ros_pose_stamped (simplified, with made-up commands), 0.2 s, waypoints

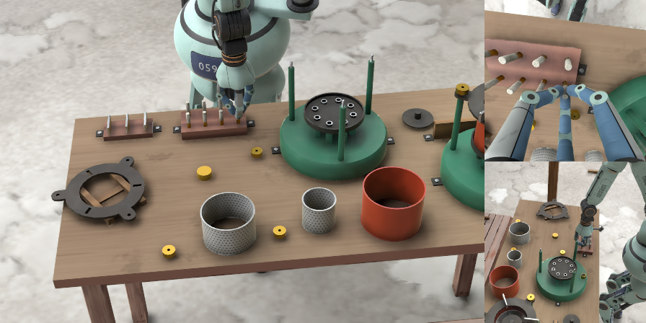R 293 137 67, 0 0 -100, 6 100 0, 6, tips 0 -11 147, 10 6 147, -9 5 148. Base. Camera 1800 667 1289, -71 -25 -66, -29 96 -5
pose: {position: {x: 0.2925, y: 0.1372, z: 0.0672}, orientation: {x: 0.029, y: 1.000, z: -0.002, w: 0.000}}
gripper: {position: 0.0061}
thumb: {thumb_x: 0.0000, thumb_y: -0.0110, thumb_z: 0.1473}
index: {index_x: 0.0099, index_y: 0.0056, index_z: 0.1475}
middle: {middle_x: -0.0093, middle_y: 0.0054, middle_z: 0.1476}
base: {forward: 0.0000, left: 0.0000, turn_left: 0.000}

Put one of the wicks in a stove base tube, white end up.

pose: {position: {x: 0.2925, y: 0.1372, z: 0.0669}, orientation: {x: 0.029, y: 1.000, z: -0.002, w: 0.000}}
gripper: {position: 0.0000}
thumb: {thumb_x: 0.0000, thumb_y: -0.0010, thumb_z: 0.1403}
index: {index_x: -0.0041, index_y: -0.0024, index_z: 0.1375}
middle: {middle_x: 0.0047, middle_y: -0.0026, middle_z: 0.1376}
